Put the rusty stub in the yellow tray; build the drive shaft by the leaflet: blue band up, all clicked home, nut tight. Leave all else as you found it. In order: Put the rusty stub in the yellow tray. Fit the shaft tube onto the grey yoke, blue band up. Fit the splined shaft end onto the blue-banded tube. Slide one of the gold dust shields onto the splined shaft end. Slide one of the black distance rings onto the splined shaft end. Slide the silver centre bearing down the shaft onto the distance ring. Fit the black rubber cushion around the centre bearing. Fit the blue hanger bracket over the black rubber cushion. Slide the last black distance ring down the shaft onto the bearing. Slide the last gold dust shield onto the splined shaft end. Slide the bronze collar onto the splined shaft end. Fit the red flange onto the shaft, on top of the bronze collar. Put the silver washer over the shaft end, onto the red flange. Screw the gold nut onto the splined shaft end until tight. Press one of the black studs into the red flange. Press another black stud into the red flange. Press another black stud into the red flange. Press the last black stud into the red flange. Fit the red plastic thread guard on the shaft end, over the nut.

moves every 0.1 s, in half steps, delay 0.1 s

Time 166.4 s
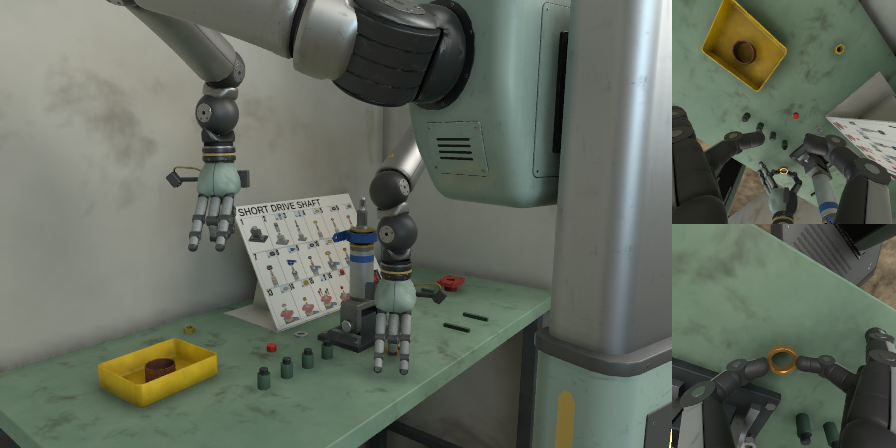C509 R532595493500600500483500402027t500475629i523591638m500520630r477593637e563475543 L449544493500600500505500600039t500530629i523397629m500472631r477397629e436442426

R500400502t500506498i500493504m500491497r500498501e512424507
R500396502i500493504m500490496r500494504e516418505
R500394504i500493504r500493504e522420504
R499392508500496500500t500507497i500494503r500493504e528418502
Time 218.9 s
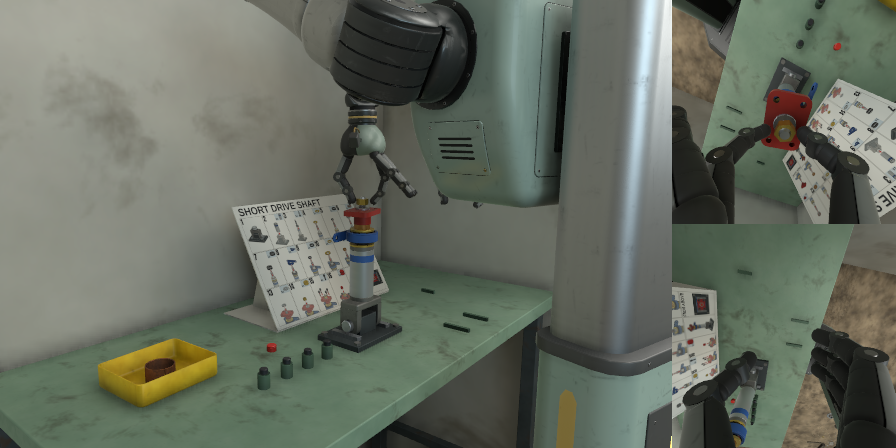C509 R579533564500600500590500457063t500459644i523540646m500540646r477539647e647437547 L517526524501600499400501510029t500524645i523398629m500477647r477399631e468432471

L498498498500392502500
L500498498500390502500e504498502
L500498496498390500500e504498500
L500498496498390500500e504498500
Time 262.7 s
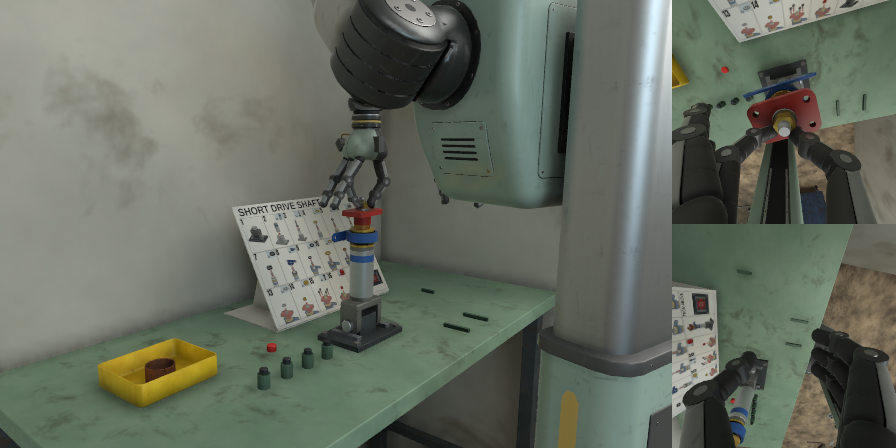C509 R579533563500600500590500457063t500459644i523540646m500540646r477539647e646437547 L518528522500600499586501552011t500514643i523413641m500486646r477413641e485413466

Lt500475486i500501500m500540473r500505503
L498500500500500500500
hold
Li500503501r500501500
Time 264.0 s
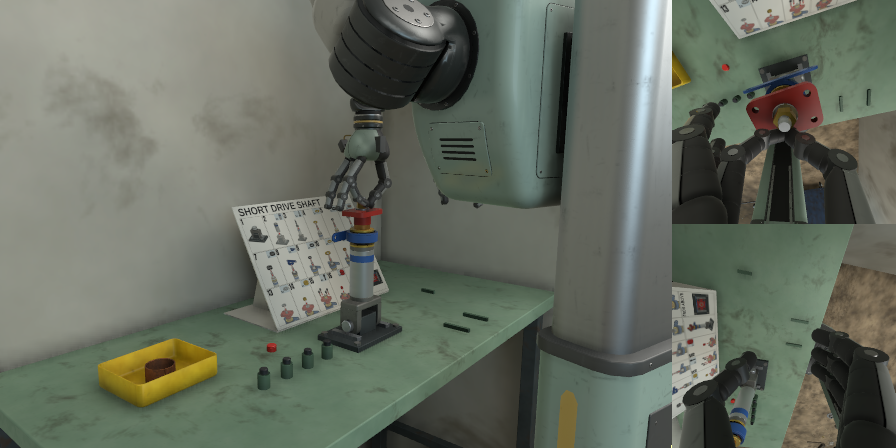C509 R579533564500600500590500457063t500459644i523540646m500540646r477539647e646437547 L519529520499600496587502550000t500508641i523422645m500497641r477422645e486413467

Lt500518504i500480488m500480506r500482489
Lt500519504i500484489m500478506
Lt500515503i500490492m500478505r500488491
Lt500507501i500493494m500489502
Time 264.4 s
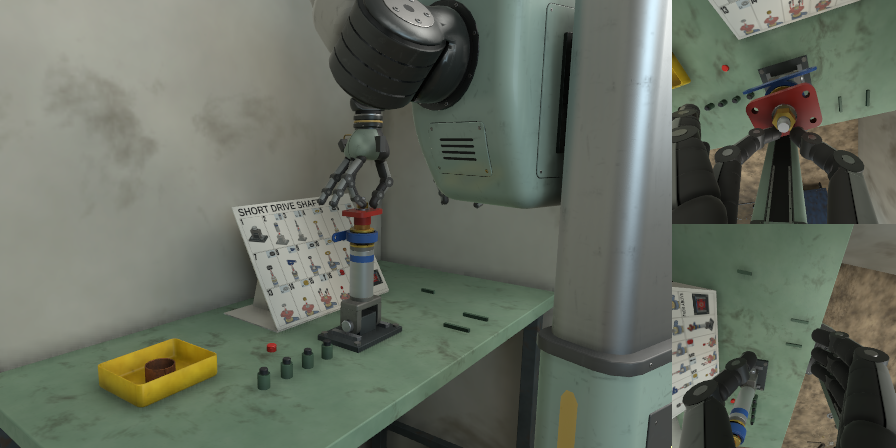C509 R579533564500600500590500457063t500459644i523540646m500540646r477539647e646437547 L519528521499600497586502550017t500519643i523404635m500484646r477406636e486413467

Lt500502500m500498500
Lm500502500
Lt500499500r500499499
Lm500503500
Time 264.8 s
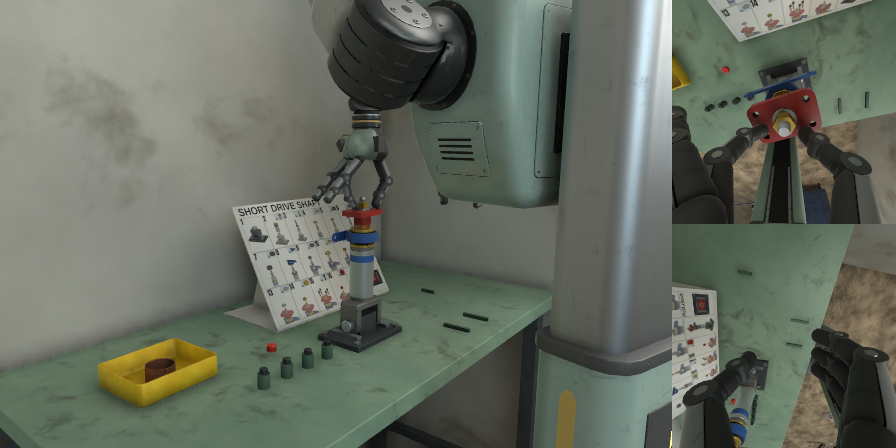C509 R579533564500600500590500457063t500459644i523540646m500540646r477539647e647437547 L518528522499600497586502551033t500526644i523398629m500475647r477398630e485413467

Lt500498501
hold
hold
L498498498504494500500
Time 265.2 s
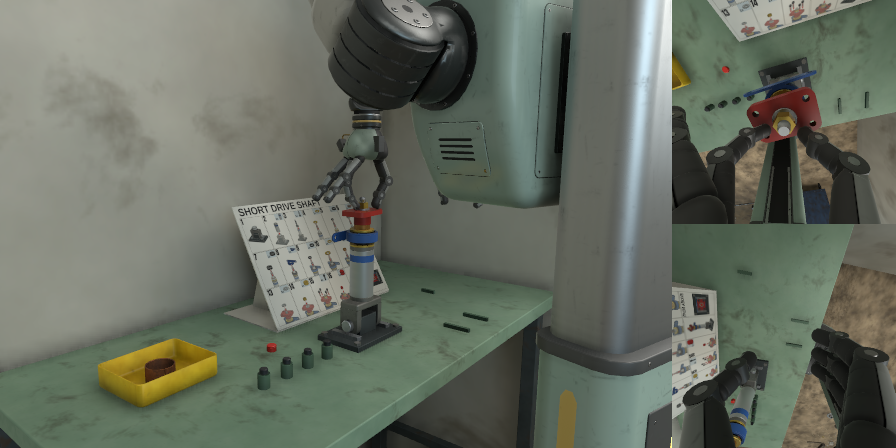C509 R579533564500600500590500457063t500459644i523540646m500540646r477539647e647437547 L518528522499600497586502551029t500524645i523397629m500478647r477397629e485413467

L494498504508466501500
L489498511506438500500
L491500509502424500500
L498500502500422500500
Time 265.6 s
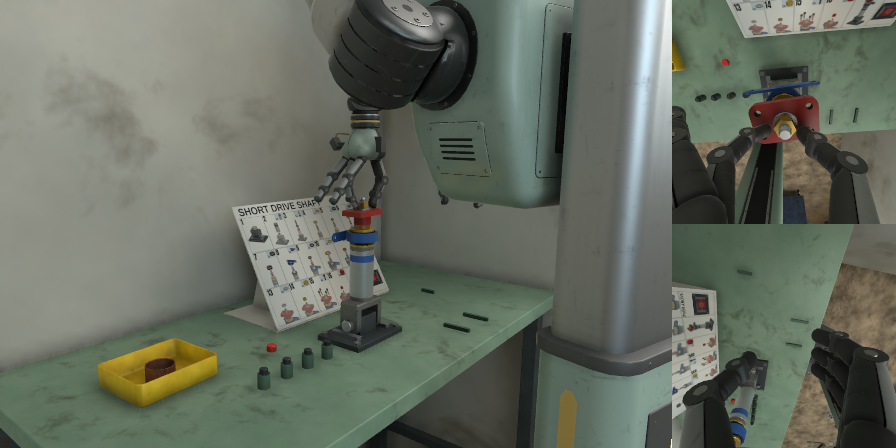C509 R579533564500600500590500457063t500459644i523540646m500540646r477539647e647437547 L517528524500600501566500575028t500524645i523397629m500478647r477397629e481416467

L500498498500422500500
L500498496500428500500e491514507
L500498496500456500500
L500498496500486502500
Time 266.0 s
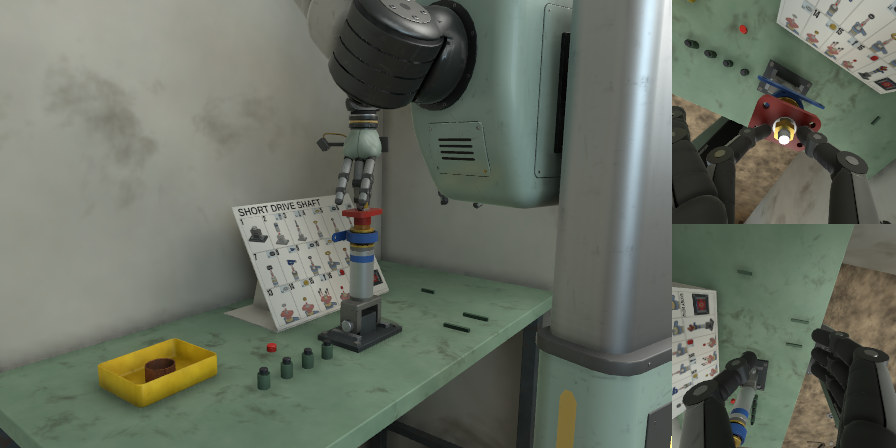C509 R579533564500600500590500457063t500459644i523540646m500540646r477539647e647437547 L517528524500600500521500598028t500524645i523397629m500478647r477397629e479418468

L498498498
hold
hold
hold
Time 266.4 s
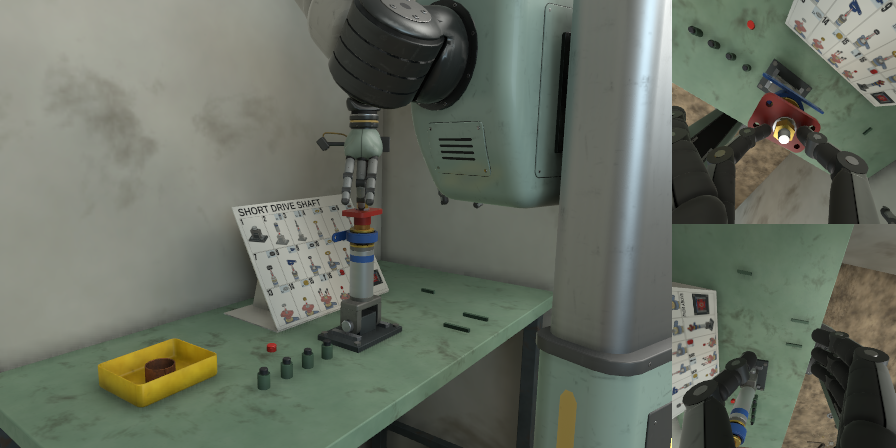C509 R579533564500600500590500457063t500459644i523540646m500540646r477539647e647437547 L517528524499600500515500599028t500524645i523397629m500478647r477397629e479418468

Lt500496500m500505500
Lt500494500m500506500
Lm500506500
Lt500494500m500506500
Lt500494498i500501501m500509497
Lt500483492i500505504m500526487r500505504
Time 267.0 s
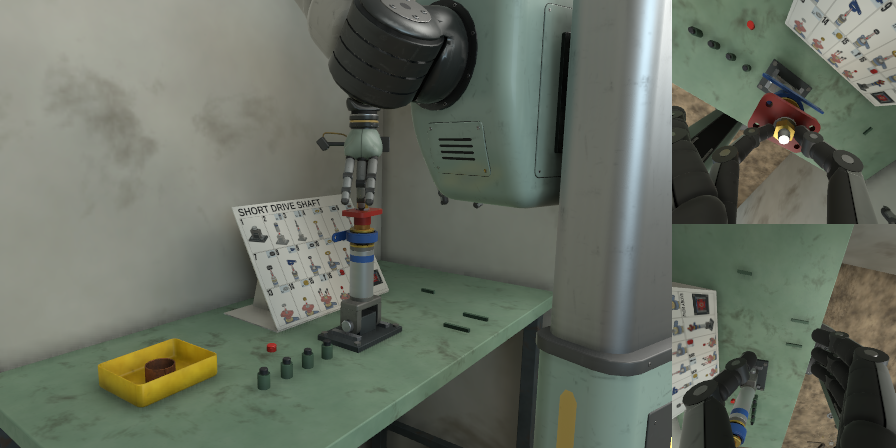C509 R579533564500600500590500457063t500459644i523540646m500540646r477539647e647437547 L517528524499600500515500599019t500519646i523397629m500482648r477397629e479418468

Lt500473486i500506505m500540475r500506505
Lt500470484i500506505m500543471r500506505
L500498496500516498500t500470484i500506505m500543471r500506505
L500498496500548498500i500506505r500506505
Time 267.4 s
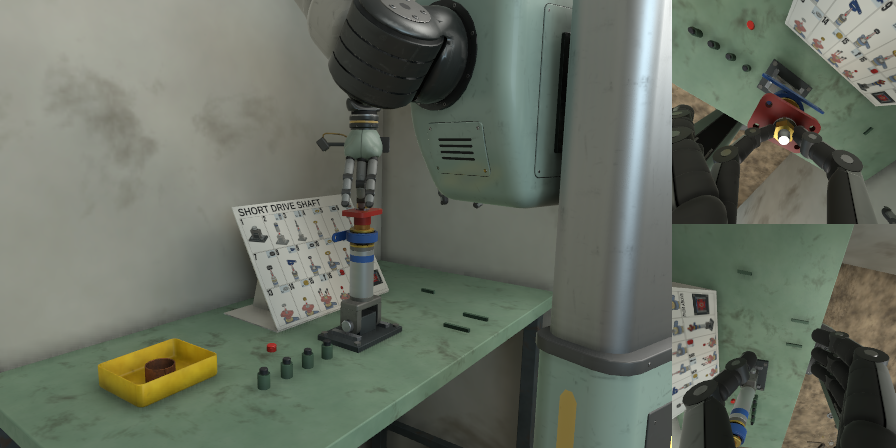C509 R579533564500600500590500457063t500459644i523540646m500540646r477539647e647437547 L517528524499600500517500599016t500518645i523403634m500484646r477403634e479418468

L500498496502570500500i500507505m500543472r500507505
L498498496502576500500i500507504r500507504
L498498498500578500500i500507504r500506504
L498498498500580500500i500507504r500506504e524482498
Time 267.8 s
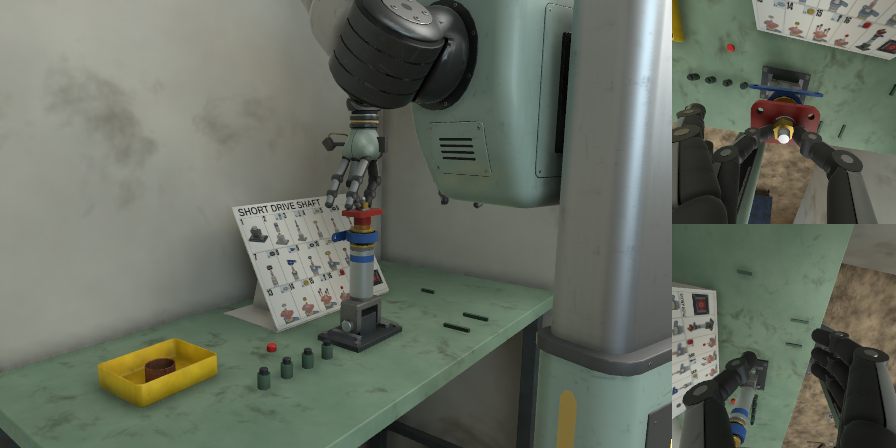C509 R579533564500600500590500457063t500459644i523540646m500540646r477539647e647437547 L517528524499600500562500578016t500518645i523411639m500484646r477411640e481416467

L498498496500562498500i500507504r500507504
L498498496502530498500i500507504m500544471r500504502
hold
Lt500472485i500504502r500502501
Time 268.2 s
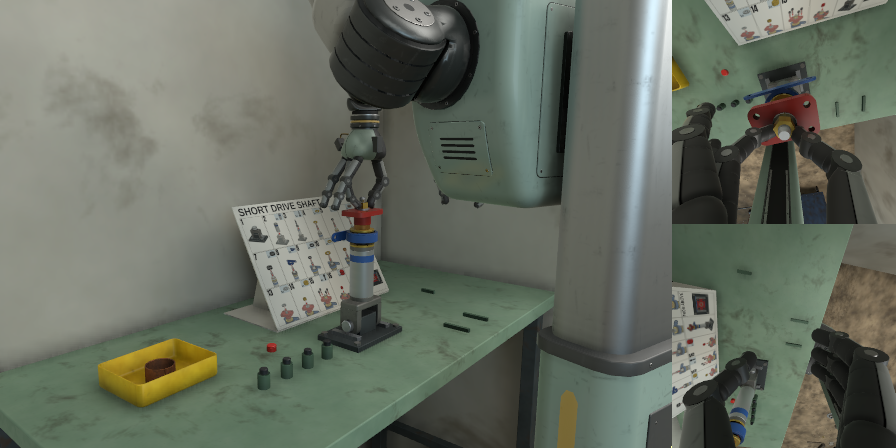C509 R579533564500600500590500457063t500459644i523540646m500540646r477539647e647437547 L517528523500600500586500551014t500516644i523419644m500485646r477417643e484413466

hold
L498500500500500500500
hold
hold
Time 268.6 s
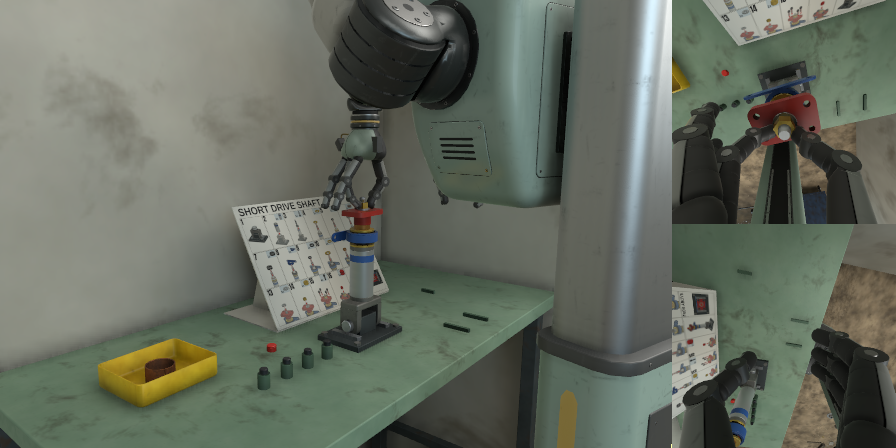C509 R579533564500600500590500457063t500459644i523540646m500540646r477539647e646437547 L518528523499600499586501550013t500516644i523421645m500485646r477419644e485413467

hold
Lt500483492m500528485
Lt500497499m500505498
Lt500501500m500499500
hold
Lt500501500
Lt500501500m500500499
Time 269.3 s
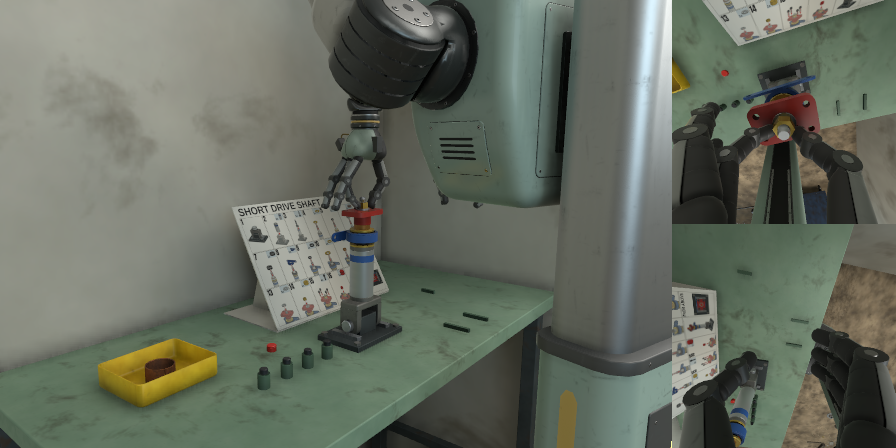C509 R579533564500600500590500457063t500459644i523540646m500540646r477539647e646437547 L518528523500600499587501550018t500518644i523421645m500482647r477419644e485413467

Lt500504500m500497500
L498498498m500496500
Lt500504499m500497500
Lt500502500
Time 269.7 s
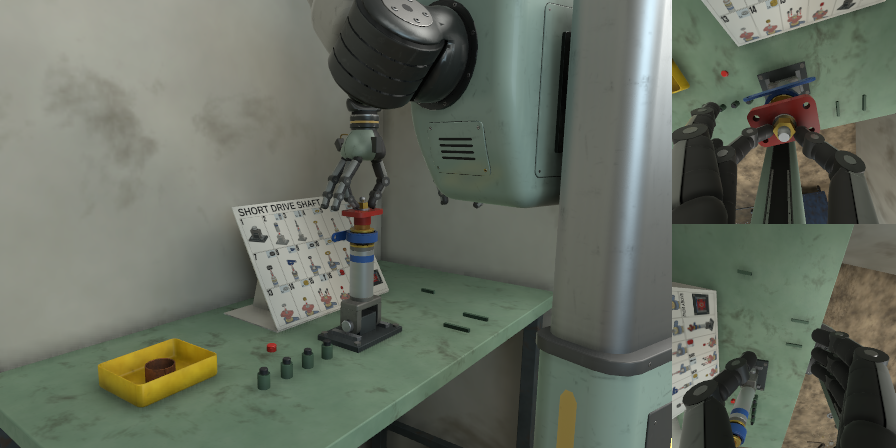C509 R579533564500600500590500457063t500459644i523540646m500540646r477539647e647437547 L517529523500600500586500550023t500521645i523421645m500480647r477419644e484413466

L500498498502482500500t500502500i500490495m500498500r500491495
L498498500502444500500i500486492m500499500r500487492
L496498502502414500500i500482489r500484489
L496498502500402502500i500485489r500486490
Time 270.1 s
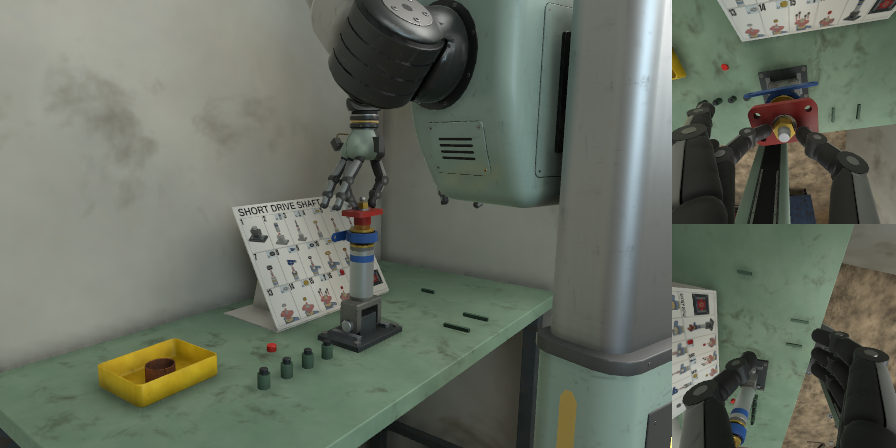C509 R579533564500600500590500457063t500459644i523540646m500540646r477539647e647437547 L517528524500600501569500572027t500523644i523412640m500478647r477411639e481416467

L498498500500414502500r500490492e487518509
L500500496500456500500i500495496r500494495
Lt500501501i500497498
L500498496
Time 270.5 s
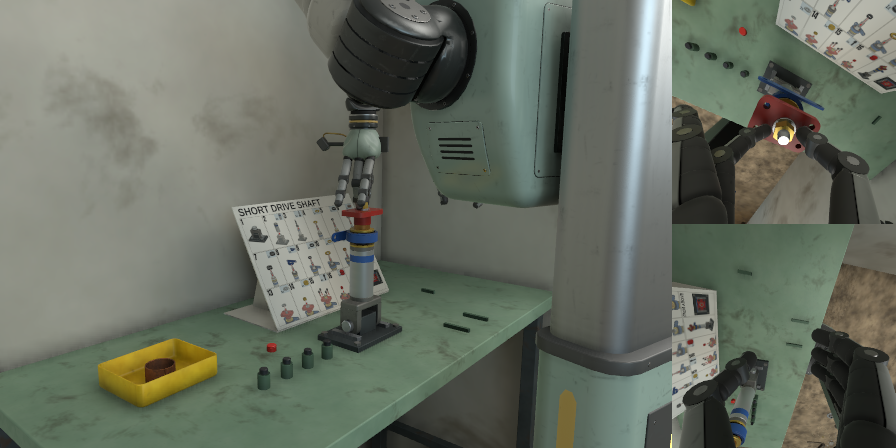C509 R579533564500600500590500457063t500459644i523540646m500540646r477539647e647437547 L517528524500600500527500596028t500523644i523402633m500478647r477399630e479418468

L500498498500500500500i500496497r500499499
hold
hold
Lt500497500m500503500
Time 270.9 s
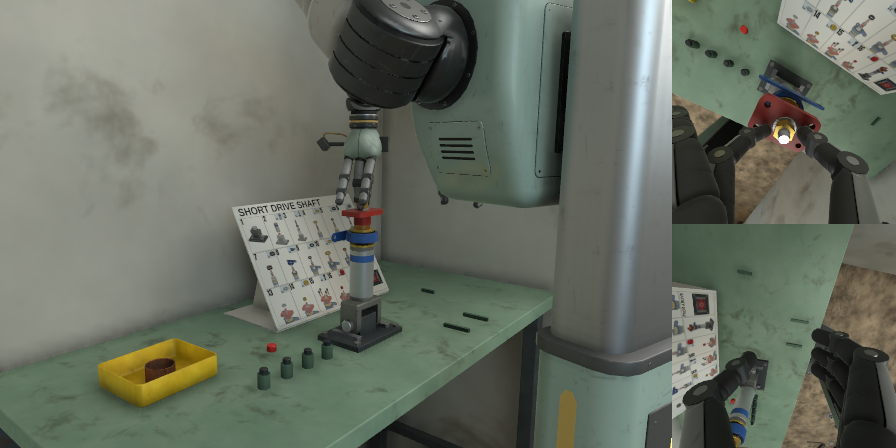C509 R579533564500600500590500457063t500459644i523540646m500540646r477539647e647437547 L517528524500600500527500596029t500524645i523399630m500478647r477398629e479418468

Lt500494500m500505500
Lm500505500
Lt500494500m500505500
Lt500494500m500502500
Lt500491496i500499499m500514494r500502502
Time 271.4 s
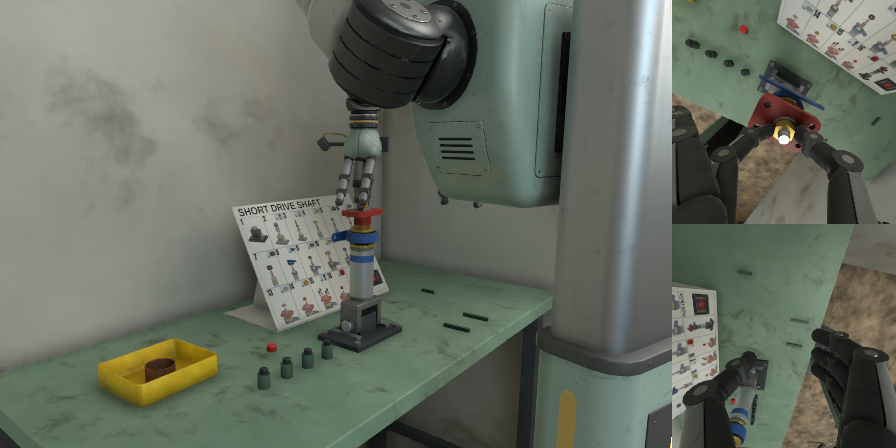C509 R579533564500600500590500457063t500459644i523540646m500540646r477539647e647437547 L517528524500600500527500596019t500519646i523399631m500482647r477398629e479418468

Lt500480490i500502502m500531484r500505505
Lt500471483i500505504m500543471r500506505
L498498496502516500500t500471484i500507506m500542473r500506505
L498496496502554500500i500508506m500542473r500506505
L498496496500586500500i500506505r500506505e522480496
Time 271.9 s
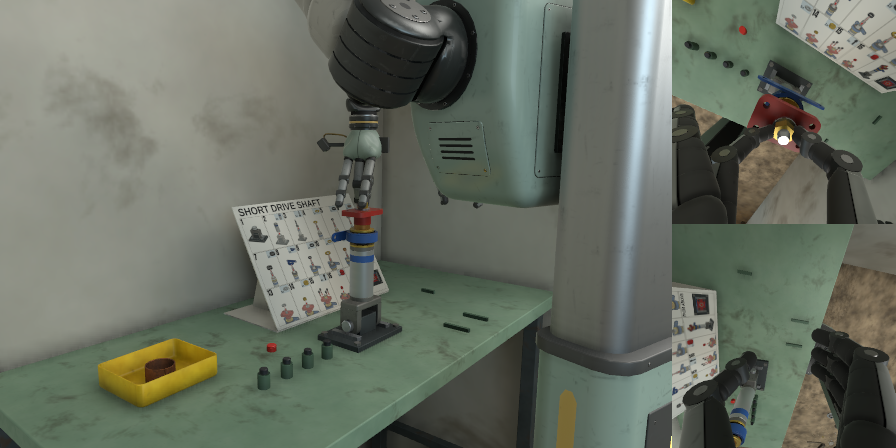C509 R579533564500600500590500457063t500459644i523540646m500540646r477539647e647437547 L517529524499600500532500595015t500517644i523404634m500484646r477403634e479418468

L498496496500598500500i500506504r500507505
L498498496500586498500
L498498496500550498500
Lr500503502
